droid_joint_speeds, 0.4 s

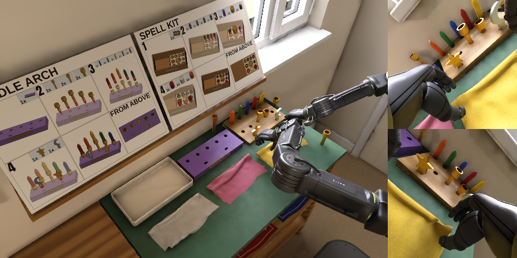R joints 98 30 -113 96 56 -59 82, 594 -91 60, 0 0 -100, 100 0 0, 38, tips 13 15 105, 18 65 106, 3 66 105, -10 67 102, -23 69 91. L joints 99 28 -114 95 56 -58 82, 596 81 62, 0 0 -100, -100 1 0, 38, tips 13 -15 105, 17 -65 105, 3 -67 105, -11 -67 102, -23 -68 92. Torso joints 648. Base. Camera 120 905 1091, 53 -45 -72, -65 -76 0

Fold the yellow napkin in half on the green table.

[-0.09, -0.06, -0.01, -0.13, -0.06, 0.05, 0.01, 0.51, 0.000, -0.005, 0.001, 0.000, 0.003, 0.000, 0.000, 0.000, 0.000, 0.000, 0.000, 0.000, 0.000, 0.000, 0.000, -0.10, -0.04, -0.01, -0.14, -0.05, 0.08, -0.03, 0.51, 0.000, 0.008, 0.000, 0.000, -0.003, 0.000, 0.000, 0.000, 0.000, 0.000, 0.000, 0.000, 0.000, 0.000, 0.000, 0.000, 0.000, 0.000, 0.000]
